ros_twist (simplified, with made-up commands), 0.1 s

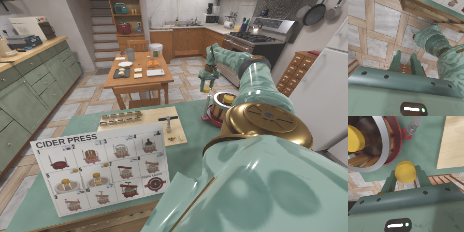R 293 -757 192, 2 1 -100, 62 78 2, 50. L 376 263 350, -1 0 -100, -66 -75 0, 26. Base. Head -58 42. Camera 92 -71 589, 40 -63 -67, -84 -54 0

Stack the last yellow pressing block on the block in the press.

right_twist: {linear: {x: -0.284, y: -0.044, z: 0.048}, angular: {x: -0.02, y: -0.04, z: 0.12}}
right_gripper: {position: 0.040}
left_twist: {linear: {x: 0.000, y: 0.000, z: 0.000}, angular: {x: 0.00, y: 0.00, z: 0.00}}
left_gripper: {position: 0.026}
cmd_vel: {linear: {x: 0.000, y: 0.000}, angular: {z: 0.00}}
head: {pan: 0.00, tilt: 0.00}
